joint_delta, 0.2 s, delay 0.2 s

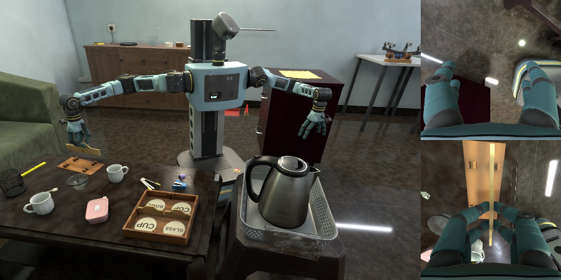R joints 100 134 -100 76 -96 85 -23, 47 -723 544, 0 0 -100, -83 56 0, 0, tips 19 -7 130, 19 8 131, -19 8 131, -19 -8 130. L joints -28 71 32 116 76 -99 106, 353 445 566, 0 0 -100, 0 -100 0, 112, tips 19 66 131, 19 -66 131, -19 -66 131, -19 66 131. Torso joints 335. Base. Camera 1199 -480 1117, -82 32 -47, 35 94 2

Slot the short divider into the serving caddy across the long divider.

R490473501676499518524500t500529480i500459465m500459465r500539467 L500500501500501499500500 B500500500
